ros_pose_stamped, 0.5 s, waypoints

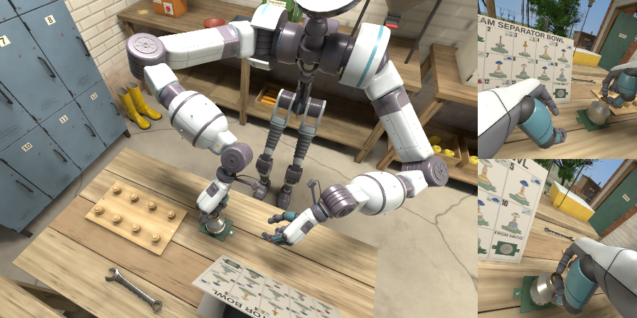R 719 -119 113, 0 -1 -100, 87 -49 0, 3, tips 23 42 133, 28 75 136, 9 56 79. L 679 81 93, -1 -70 -71, -100 1 0, 19, tips 21 -30 153, 22 -85 155, 9 -54 93. Base. Camera 1013 89 899, -56 -23 -79, -40 92 2
right_pose: {position: {x: 0.7193, y: -0.1188, z: 0.1131}, orientation: {x: 0.862, y: 0.507, z: -0.003, w: 0.002}}
right_gripper: {position: 0.0031}
right_thumb: {thumb_x: 0.0229, thumb_y: 0.0422, thumb_z: 0.1333}
right_index: {index_x: 0.0278, index_y: 0.0753, index_z: 0.1360}
right_middle: {middle_x: 0.0091, middle_y: 0.0560, middle_z: 0.0787}
left_pose: {position: {x: 0.6793, y: 0.0807, z: 0.0932}, orientation: {x: 0.651, y: -0.658, z: 0.265, w: 0.270}}
left_gripper: {position: 0.0191}
left_thumb: {thumb_x: 0.0211, thumb_y: -0.0303, thumb_z: 0.1532}
left_index: {index_x: 0.0224, index_y: -0.0854, index_z: 0.1549}
left_middle: {middle_x: 0.0088, middle_y: -0.0543, middle_z: 0.0927}
base: {forward: 0.0000, left: 0.0000, turn_left: 0.000}

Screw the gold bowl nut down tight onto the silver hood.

right_pose: {position: {x: 0.7187, y: -0.1192, z: 0.1121}, orientation: {x: 0.863, y: 0.505, z: -0.004, w: 0.002}}
right_gripper: {position: 0.0134}
right_thumb: {thumb_x: 0.0238, thumb_y: 0.0336, thumb_z: 0.1332}
right_index: {index_x: 0.0286, index_y: 0.0836, index_z: 0.1360}
right_middle: {middle_x: 0.0091, middle_y: 0.0550, middle_z: 0.0837}
left_pose: {position: {x: 0.6789, y: 0.0803, z: 0.0933}, orientation: {x: 0.651, y: -0.658, z: 0.265, w: 0.270}}
left_thumb: {thumb_x: 0.0212, thumb_y: -0.0302, thumb_z: 0.1532}
left_index: {index_x: 0.0222, index_y: -0.0852, index_z: 0.1548}
left_middle: {middle_x: 0.0088, middle_y: -0.0542, middle_z: 0.0928}
base: {forward: 0.0000, left: -0.0001, turn_left: 0.000}
